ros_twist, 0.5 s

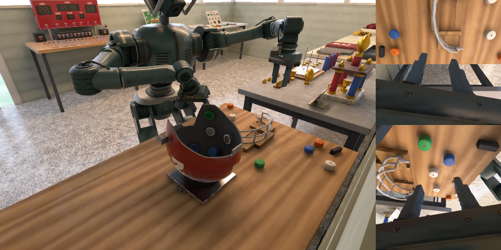R 354 6 164, -15 49 -86, -80 -57 -18, 54. L 463 309 262, 1 -1 -100, -100 -3 -1, 40. Base. Camera 1020 -420 556, -75 41 -51, 48 88 0

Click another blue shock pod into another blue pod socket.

right_twist: {linear: {x: -0.077, y: 0.068, z: -0.175}, angular: {x: -0.03, y: 0.35, z: -0.13}}
right_gripper: {position: 0.054}
left_twist: {linear: {x: 0.000, y: 0.000, z: 0.000}, angular: {x: 0.00, y: 0.00, z: 0.00}}
left_gripper: {position: 0.040}
cmd_vel: {linear: {x: 0.000, y: 0.000}, angular: {z: 0.000}}
